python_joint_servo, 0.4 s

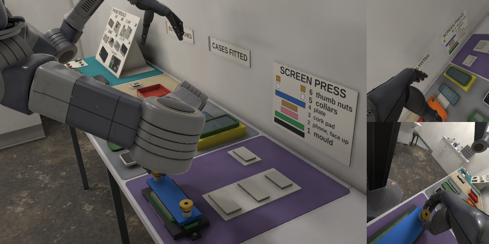R joints 43 72 -107 92 107 -59 -74, 374 -75 72, 0 -1 -100, -41 91 -1, 21, tips 14 29 124, 25 65 125, 6 64 125, -10 41 57, -21 40 52. L joints 45 67 -45 92 56 -95 6, 555 251 312, 0 -1 -100, -95 31 0, 96, tips 15 12 123, 21 -106 124, 4 -106 125, -13 -107 122, -28 -104 102. Torso joints 664. Base. Camera 107 -877 610, 36 82 -44, 89 -44 -9
right.servo_j([0.749, 1.254, -1.869, 1.611, 1.863, -1.037, -1.294])
right.gripper.move(0.021)
right.move_thumb(0.014, 0.029, 0.124)
right.move_index(0.025, 0.065, 0.125)
right.move_middle(0.006, 0.064, 0.125)
right.move_ring(-0.010, 0.041, 0.057)
right.move_little(-0.021, 0.040, 0.052)
left.servo_j([0.788, 1.168, -0.779, 1.609, 0.980, -1.656, 0.102])
left.gripper.move(0.096)
left.move_thumb(0.015, 0.012, 0.123)
left.move_index(0.021, -0.106, 0.124)
left.move_middle(0.004, -0.106, 0.125)
left.move_ring(-0.013, -0.107, 0.122)
left.move_little(-0.028, -0.104, 0.102)
torso.move(0.664)
base.move(0.000, 0.000, 0.000)

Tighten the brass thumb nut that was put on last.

right.servo_j([0.881, 1.304, -1.999, 1.806, 1.625, -0.685, -0.718])
right.gripper.move(0.019)
right.move_thumb(0.015, 0.029, 0.124)
right.move_index(0.025, 0.066, 0.125)
right.move_middle(0.006, 0.065, 0.124)
right.move_ring(-0.009, 0.041, 0.057)
left.servo_j([0.787, 1.168, -0.780, 1.608, 0.978, -1.655, 0.101])
